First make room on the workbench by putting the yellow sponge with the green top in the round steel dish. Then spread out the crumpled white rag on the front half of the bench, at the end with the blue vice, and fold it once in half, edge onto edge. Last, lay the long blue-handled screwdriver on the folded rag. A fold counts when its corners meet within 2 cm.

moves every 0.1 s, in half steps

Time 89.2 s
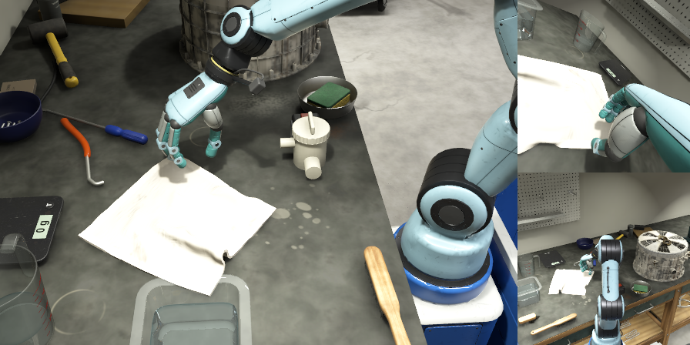C541 R469676471499600500408500462043t518526648i525586649m505586649r485587645l467589630e584569449

R612506409498518499500
R607506411501516498500
R600506417501514498500
R581506432501512498500
R563504448498510499500
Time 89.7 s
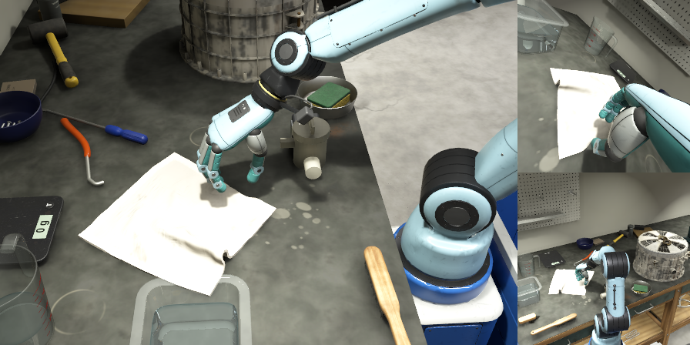C541 R488677455500600501404500472043t518526648i525586649m505586649r485587645l467589630e610570441

R540502468
R522500482
hold
hold
hold
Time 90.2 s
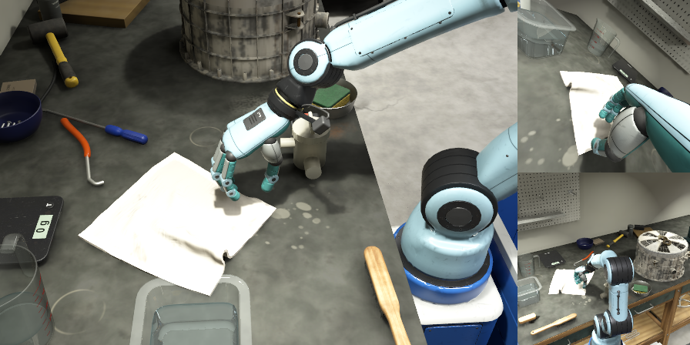C541 R494677450500600500403500475043t518526648i525586649m505586649r485587645l467589630e616570440

R500500500
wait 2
R501516498
R501532494
R503546490
R503552490
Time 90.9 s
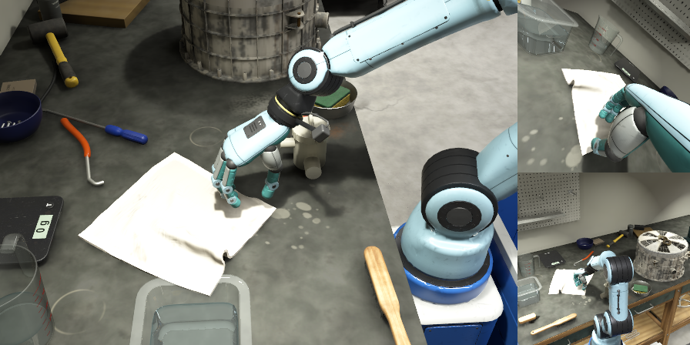C541 R494682449500600500403500475043t518526648i525586649m505586649r485587645l467589630e615571441

R504550491
R503546493
R503532495
R503518499
R519506511502496501500
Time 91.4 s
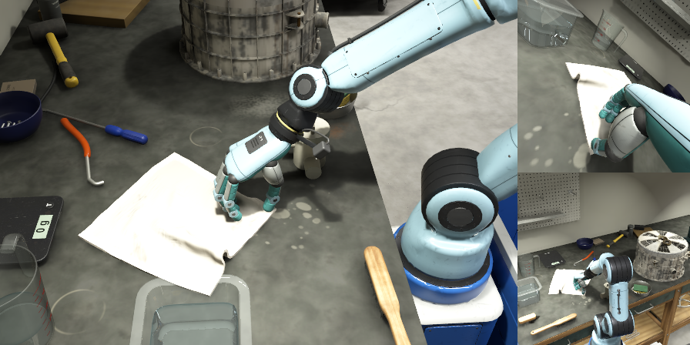C541 R494688448500600500403500475042t518526648i525586649m505586649r485587645l467589630e612572442

R539504525500494500500
R561504538500490500500
R572504548500488500500t500499501m500499500
R570504544501488498500i500499500e533516449
R559504539501490498500t500498501
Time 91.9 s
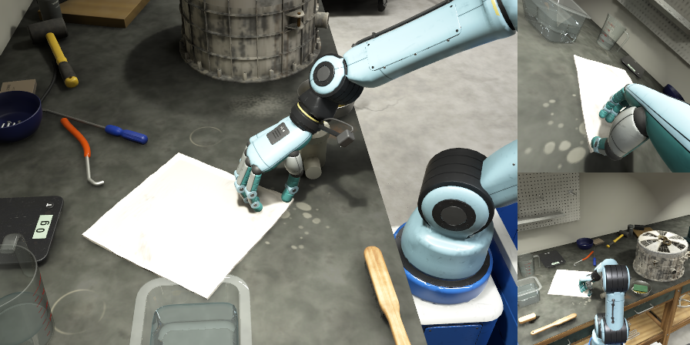C541 R505688455499600500405499468040t518528648i525586649m505586649r485587645l467589630e619576435

R541506526i500498500
Rt500496501
Rt500495501m500498500
Ri501499500
Rt499494500
hold
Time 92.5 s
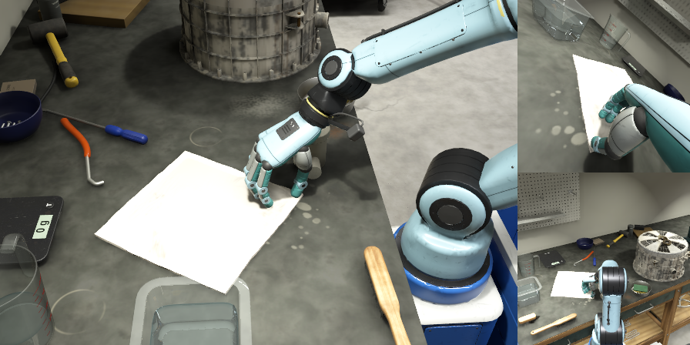C541 R509688458500600500406500467040t518528648i525586649m505586649r485587645l467589630e621577431

Rt499494500i500499500
R504504500
hold
hold
hold
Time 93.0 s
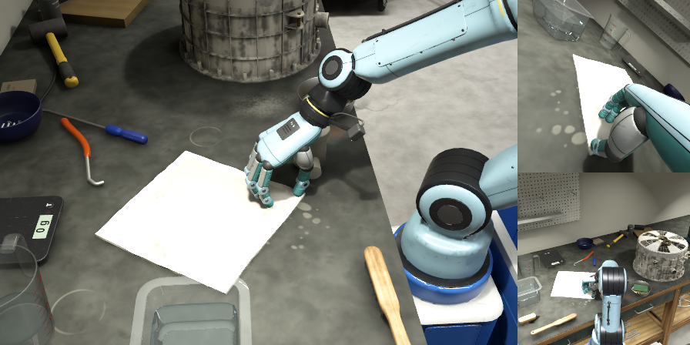C541 R509688458500600500406500467044t518524648i525586649m505586649r485587645l467589630e621577431

R502476501
R501450498t500498501i499499500
R493428488500506500500
R484426477500514500500t500503500m500501500
R476444466501528498500i500501500
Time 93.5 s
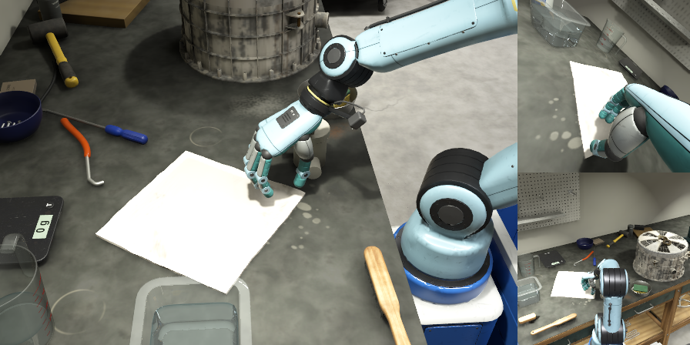C541 R508680457500600500405500469044t517523649i525585649m505585649r485587645l467589630e625576430

R472466460501540498500
R471484459500542500500
R469492458499540502500e504466562
R471498459499538502500
R472502460499534502500
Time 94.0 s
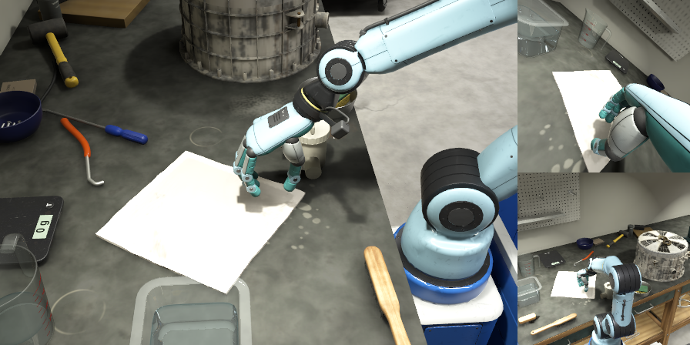C541 R503676450501600501400501494043t517525648i525586649m505586649r485587645l467589630e629570440

R472502460499532502500
R473502463499532502500e480500546
R472502462499534502500e478518545
R469502458499538502500e476534546
R464504454499544502500e461534544
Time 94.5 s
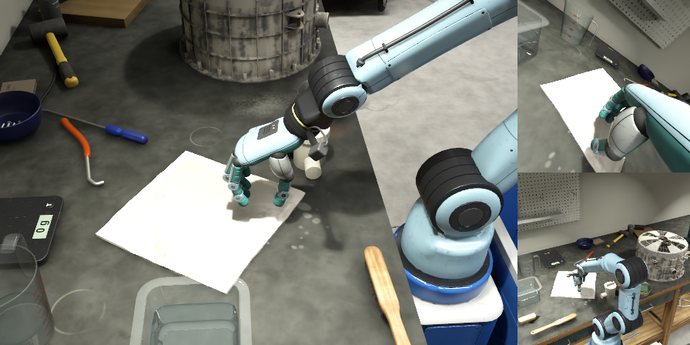C541 R498677442501600500401501516043t517525648i525586649m505586649r485587645l467589630e625570450

R463504451499546502500
R463504453499546502500
R468502460501538503500
R477502469501530503500
R487500481
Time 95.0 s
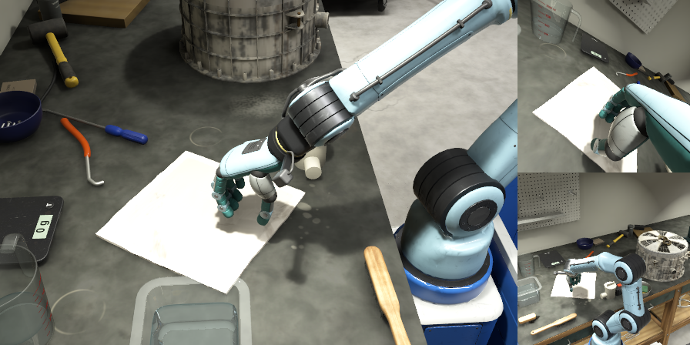C541 R491677434501600500409500542043t517525648i525586649m505586649r485587645l467589630e614574455

R494500490
hold
hold
hold
R500516500
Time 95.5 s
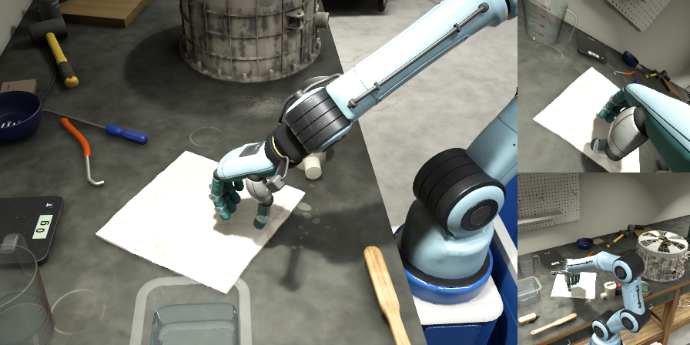C541 R490677432500600500411500546043t517525648i525586649m505586649r485587645l467589630e612574455

R500532500
R500546500
R500552500
R500552500
R500546500
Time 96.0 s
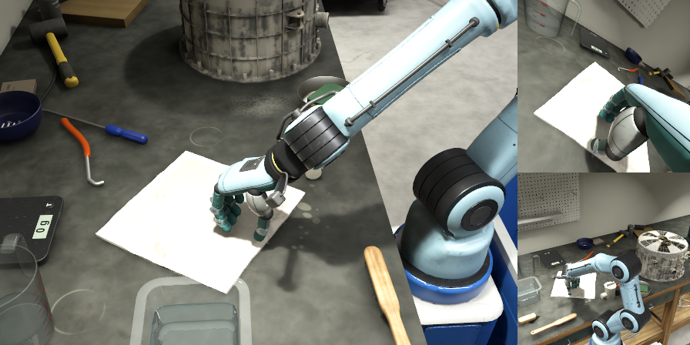C541 R490686432500600500411500546043t517525648i525586649m505586649r485587645l467589630e609575454

R502532501
R505516498
R527506491500496500500
R552506480500494500500t501501500
R581506470500490500500
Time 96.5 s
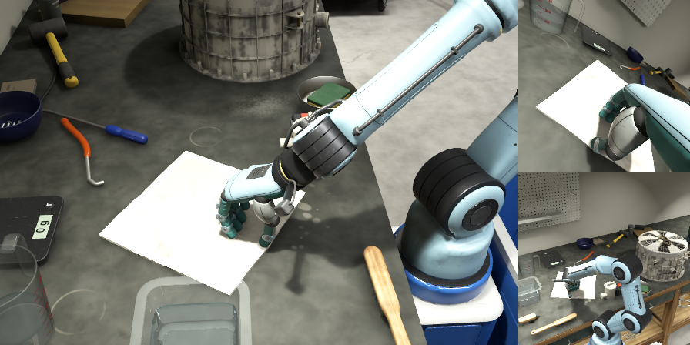C541 R494688431500600500410499544041t518527648i525587649m505586649r485587645l467589630e610576455

R602506462498486499500
R612506460499484497500t500497500i501498500
R612506460499484497500
R599506465499486497500t500496500
R580506472499488497500t500496500i500498499
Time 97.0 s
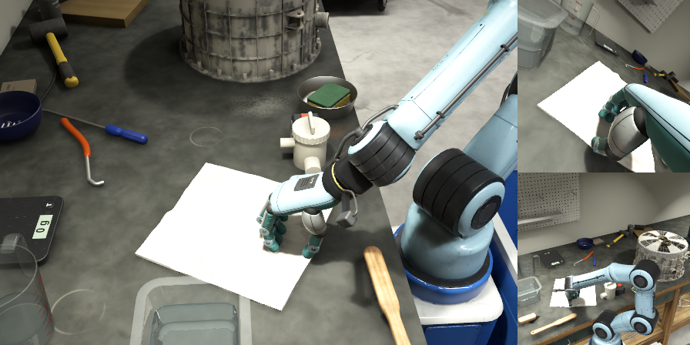C541 R513688423499600500407499535041t518527647i526586650m505587649r485587645l467589630e623581469

R555506482m500498499
R532504489t500495501m500498500
hold
R508504497t500497501m500499500r500499500
Rt500504500i499498500r500495500l500497500
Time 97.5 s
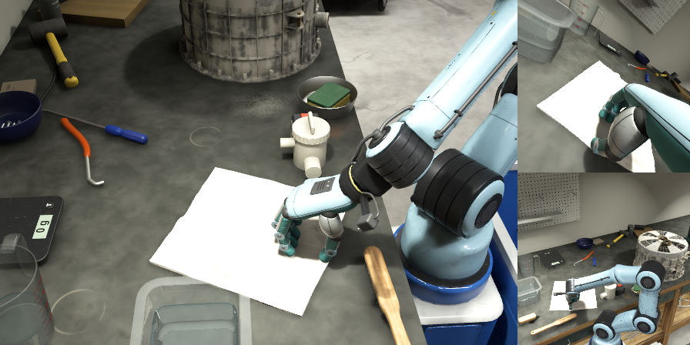C541 R519688422500600500406500533042t518526648i525585649m505586649r485586645l467589630e625582476

Rt500508499i499497500m500498500l500495500
Rm500498500r500496500l500495500
Rt500505499r500497500l500496500
Rt500501500m500498500r500497500l500497500
Rt500499500
Rt500498501i500499500
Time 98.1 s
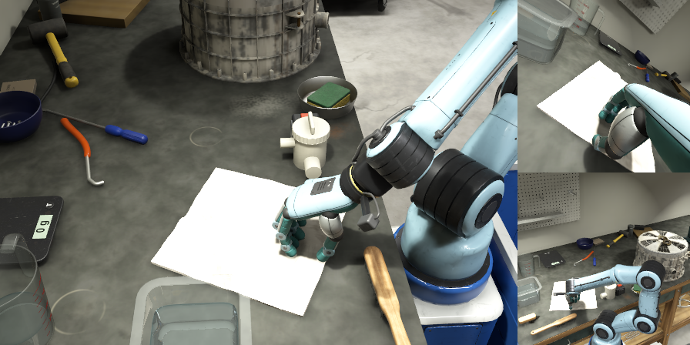C541 R519689421500600500406500533035t518532647i525583649m505585649r485579645l467582630e625582476

R502486501
R502462501
R488436501m500498500r500499500l500499499
R467418500t500498500m500499500r500502500l500502500
R434430499501502498500t500496500i500503500m500502500r500508500l500508500
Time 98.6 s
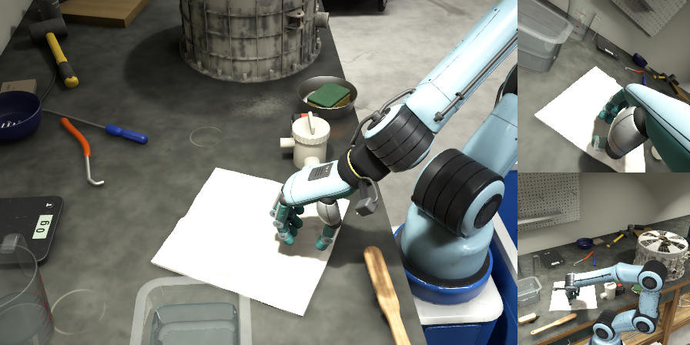C541 R516679422500600500406500533036t518529648i525583649m505583649r485579645l467582630e628581476

R402454500499504497500m500503500
R377478499499506497500r500505500
R365492500499506497500
R359500499499506497500
R358502501499506497500
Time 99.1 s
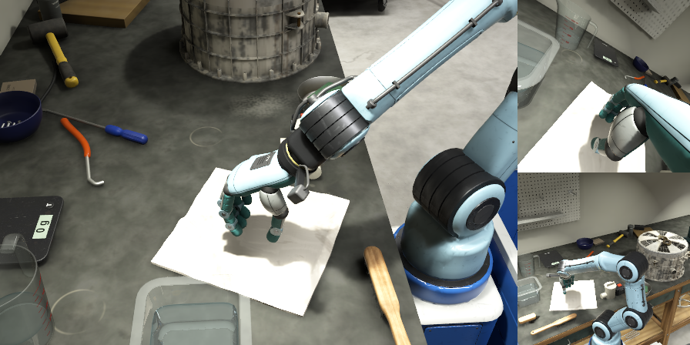C541 R493675421503600499407503536042t518526648i525585649m505586649r485586645l467589630e614573459

R356504500498506499500
R355504502500506500500
R360506500500506500500
R369506500500506500500
R392504499
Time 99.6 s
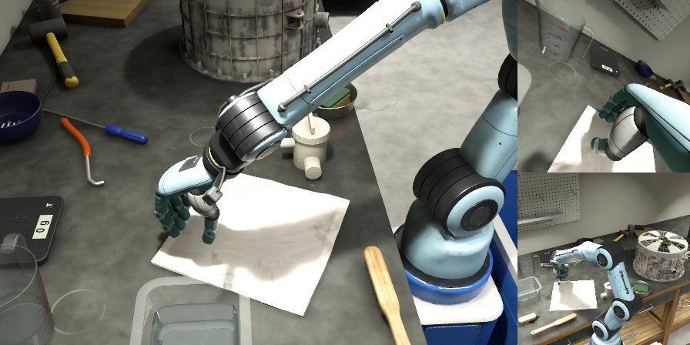C541 R467676422505600498408505540042t518526648i525585649m505586649r485586645l467589630e588570447

R413502501500504500500
R443502499
R467502500
R485500499
R494500499499500502500
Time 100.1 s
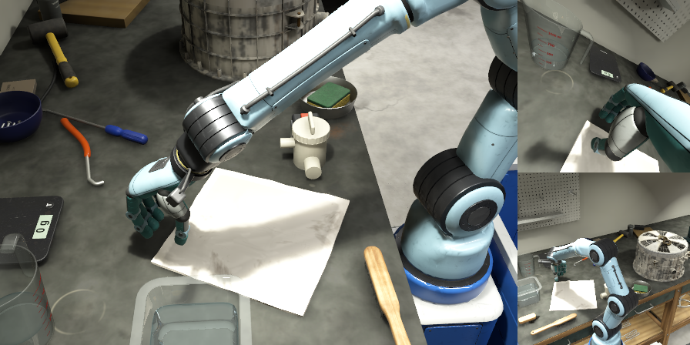C541 R457676422505600498409506541042t518526648i525585649m505586649r485586645l467589630e577570443

hold
R500500500
hold
hold
R502516501
R502534501
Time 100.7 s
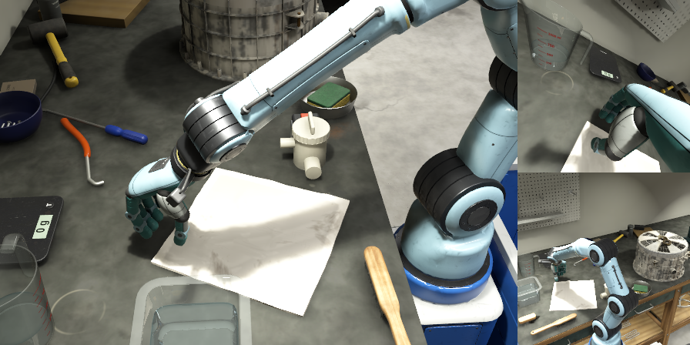C541 R457677422505600498409505541042t518526648i525585649m505586649r485586645l467589630e577570443

R502552501
R502556501500502500500
R502556501
R504550502
R502536501
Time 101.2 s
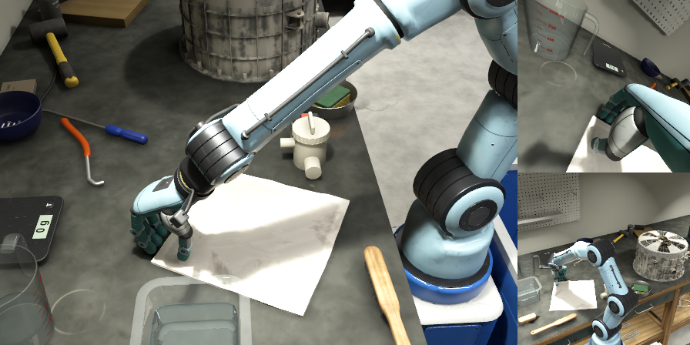C541 R457687422505600498409505542042t518526648i525585649m505586649r485586645l467589630e574573442

hold
hold
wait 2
R503502499t500504500i501498500m500497500r500497500l500497500
R505502498t500506500i501497500m500496500r500495500l500496500
R508502497m500496500l500496500
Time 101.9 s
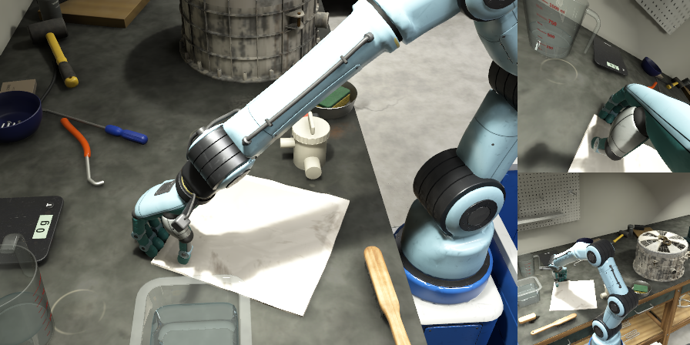C541 R458689422505600498409505542038t518528648i525584649m505583649r485584645l467587630e573573442

R508502497t500505500i500497500m500496500r500495500l500495500
R508502497t500505500i500497500m500496500r500495500l500495500
R508502497i500497500m500496500r500495500l500495500
R508502497t500505500i500497501m500496501r500495500l500494500
R508502497t500505500i500497501m500496501r500495500l500494500
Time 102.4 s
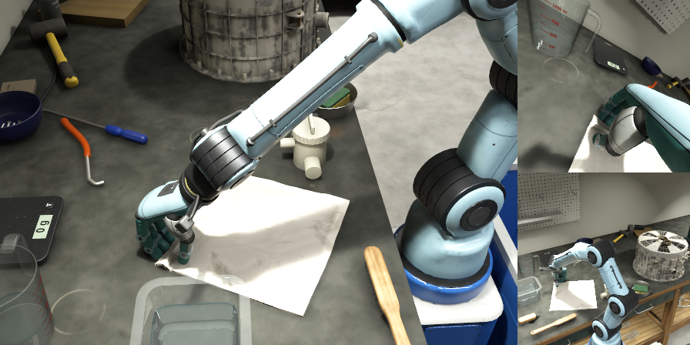C541 R459689421505600498409505542026t518535648i525580649m505578649r485576645l467579630e574573442

R508502497t500504500i500496500m500495500r500495500l500494500
R510504498t500505500i500493500m500494500r500495500l500494500
R511504496t500505500i500493500m500494500r500495500l500494500
Rt500505500i500494500m500494500r500495500l501494500
R509504495t500505499i500493499m500494499r500495500l501494500
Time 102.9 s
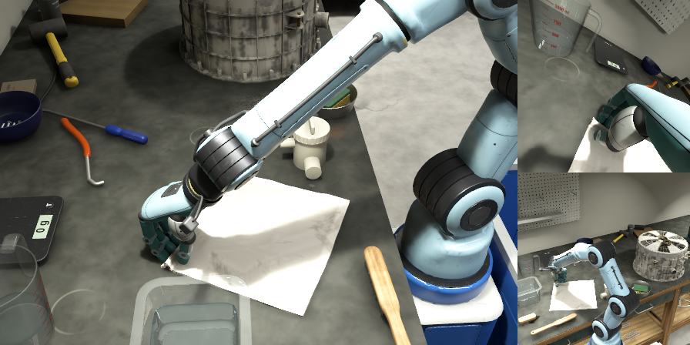C541 R460689420505600498409505542012t518541648i525572650m505569650r485568645l467569630e576573442

R508504497t500505500i500493500m500494500r500495500l500494500
R509502495t500505500i500494500m500495500r500495500l500494500
R508502497t500504500i500494500m500495500r500495500l500494500
Rt500506499i500492499m500493499r500495500
R505504498t500506499i499491499m500493499r500495500
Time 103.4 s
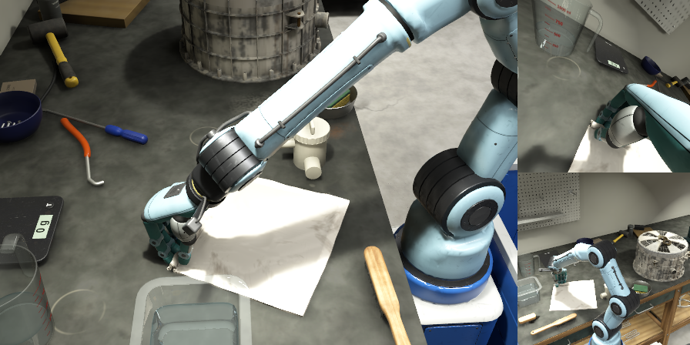C541 R462688420505600498409505542003t518544649i526566651m505564650r485561645l467561630e576573442

Rt500505499i499495499m500497499
Rt501514496i499491497m500495497
Rt502523492i499488495m501493496
Rt503528490i499486495m501491496
R503504499
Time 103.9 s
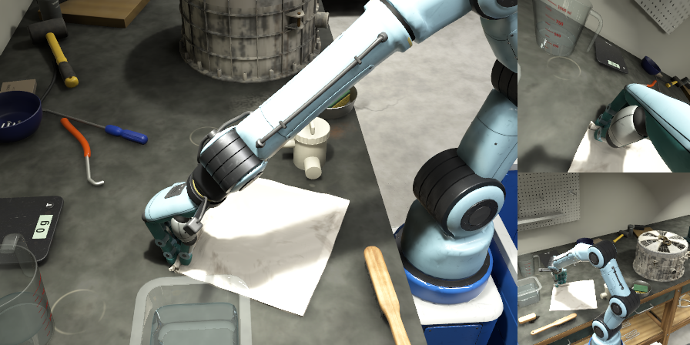C541 R462688420505600498409505542001t517543649i526562650m505562650r485557645l467560630e577573442

R511484496502500501500
R522456491503500504500i498486495
R539424483504500506500t503528490
R553400477503500508500
R572396466
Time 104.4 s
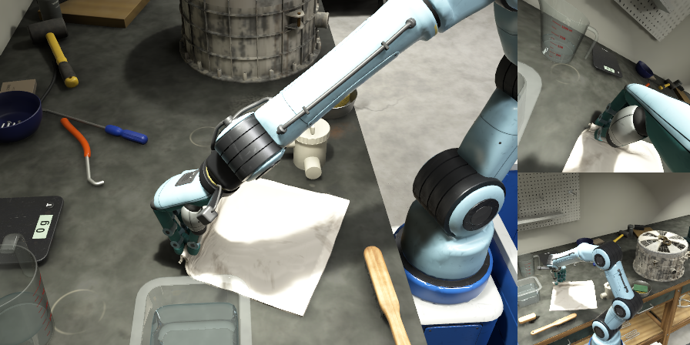C541 R468677417501600500409501542001t517544649i526562650m505562650r485557645l467560630e585571445

R589406458
R601432451
R611462449500500500500
R611500449
R606532451
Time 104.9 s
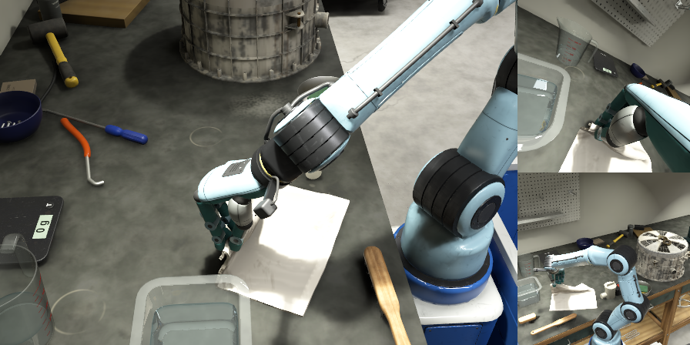C541 R487668408499600500409499542001t517544649i526563650m505562650r485557645l467560630e600571454

R591550459
R574556467
R557556474
R545554480
R537552482
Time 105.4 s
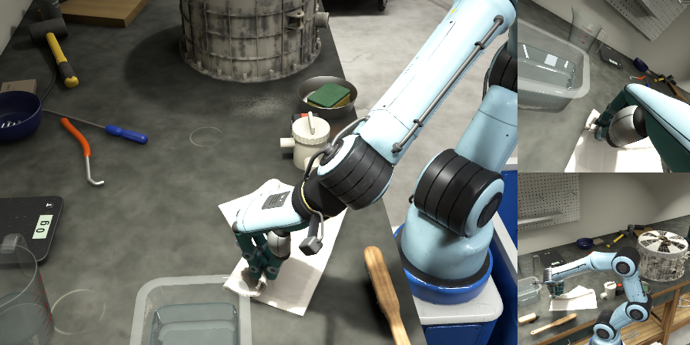C541 R500678402500600500409500542001t517544649i526563650m505562650r485557645l467560630e602573459

R531548486
R523536489
R514524493
hold
R503504499
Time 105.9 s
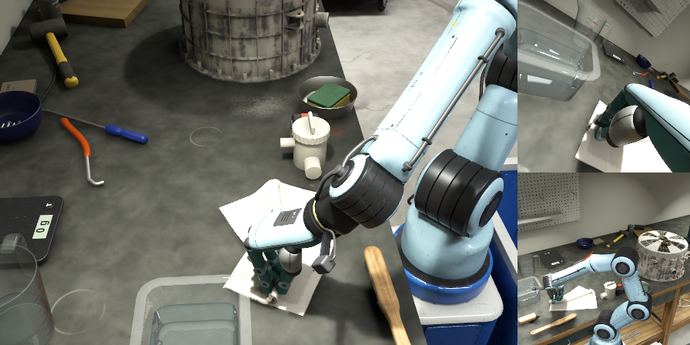C541 R503684400500600500409500542001t517544649i526563650m505562650r485557645l467560630e601574459

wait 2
R503500499t503525491i498487495m500493496r500501500l500501500
R505500498t502511495i499500499m500503498r499509501l499506500
R508500497t501492498i500515499m500516499r500519501l499522501
R509500495t501482499i500522500m501520500r499530502l499526500
R509500495t501480500i500523498m501516500r501520499l501517500
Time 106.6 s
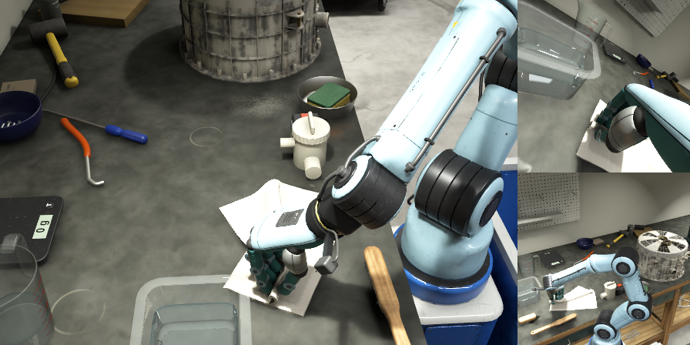C541 R504684400500600500409500542018t518538648i525573650m505575649r485576646l466578631e601574459

R509500495t500486501i500514499m500511500r501509498l502508499
R508500497t500496500i500504500r501502498l501504499
R508494497
R510472498i500499500
R509450504l500501500
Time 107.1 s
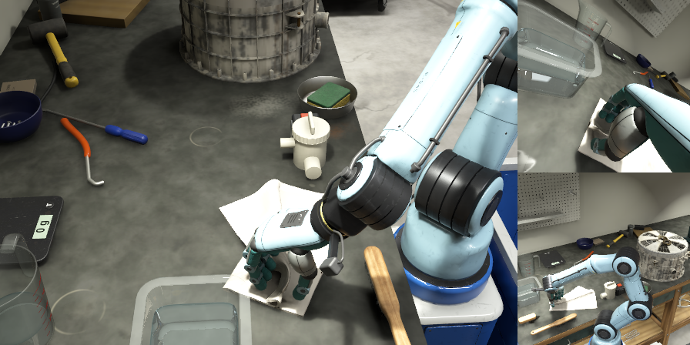C541 R506683399500600500409500542043t518525648i525586650m505586649r486586645l467588630e601574460

R496440531500498500500
R480444566499494497500
R461462599499492497500
R451480621500490496500
R444494631499490497500
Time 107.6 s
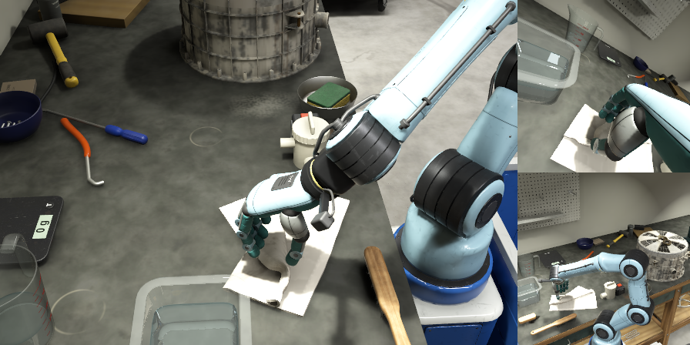C541 R502674411502600499408502538043t518525648i525585649m505586649r486587645l467588630e611574464

R442500634501490498500
R441502638501490498500
R441504638501490498500
R443502632501490498500
R446502623500490500500
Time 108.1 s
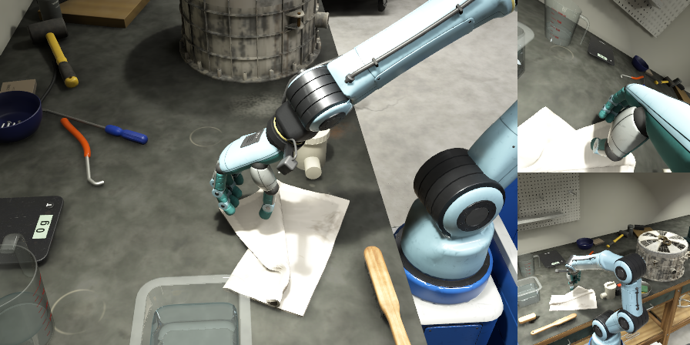C541 R491674437505600498405505532043t518525648i525586649m505586649r486587645l467588630e616571452

R455502603502492501500
R466502579502494501500
R478502551
hold
R494500513
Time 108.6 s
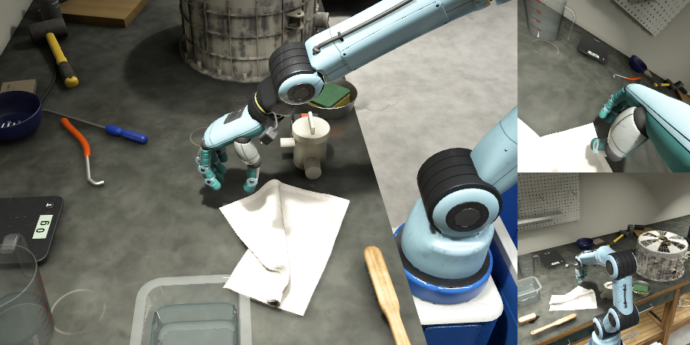C541 R485675451505600498404505528043t518525648i525586649m505586649r486587645l467588630e610568446

hold
hold
hold
R499520497
R498540495
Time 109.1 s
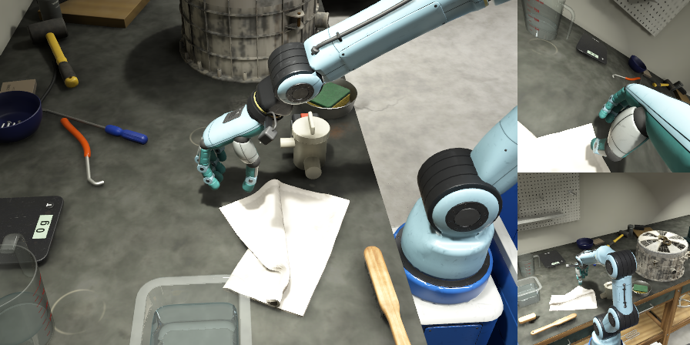C541 R485676452505600499404505528043t518525648i525586649m505586649r486587645l467588630e610568446

R496558494
R497562492
R497562492
R497556492500502500500
R498540495
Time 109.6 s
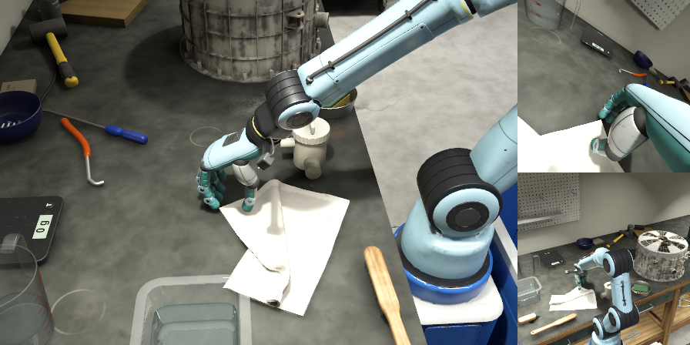C541 R484687450505600499404505528043t518525648i525586649m505586649r486587645l467588630e604570447

R499522497
hold
R500504500
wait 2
R503504499t500504500i500497500m500496500r500497500l500496500
R505504498t500506500i500495500m500495500r500495500l500495500
